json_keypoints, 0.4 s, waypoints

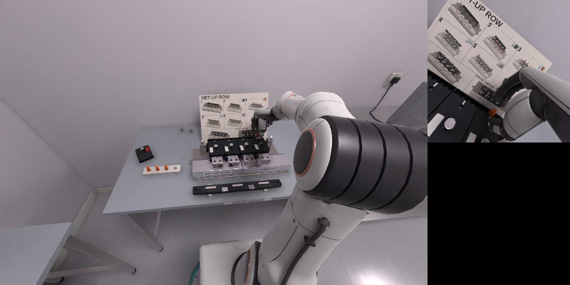R 643 -163 950, 9 0 -100, 100 0 9, 38, tips 21 37 177, 34 97 178, 9 96 178, -14 57 89, -30 56 81. Base. Head -6 42. Camera 25 147 1457, 74 -8 -67, -10 -99 0
{"arm": {"points": [632.3, -162.9, 1069.4, 614.0, -163.3, 947.3, 671.9, -163.4, 952.5], "thumb": [21.4, 37.3, 176.7], "index": [33.8, 96.9, 177.6], "middle": [8.6, 96.5, 178.1], "ring": [-13.9, 56.5, 88.9], "little": [-30.2, 55.8, 81.1]}, "base": [0.0, 0.0, 0.000], "head": [-0.104, 0.733]}

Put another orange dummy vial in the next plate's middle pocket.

{"arm": {"points": [577.6, -36.0, 1129.2, 580.6, -36.9, 1005.1, 641.4, -36.8, 1022.7], "thumb": [21.7, 34.3, 176.6], "index": [33.8, 98.6, 177.6], "middle": [8.6, 99.5, 178.0], "ring": [-13.8, 57.4, 93.8], "little": [-30.2, 55.8, 84.1]}, "base": [-0.2, 0.0, 0.000]}
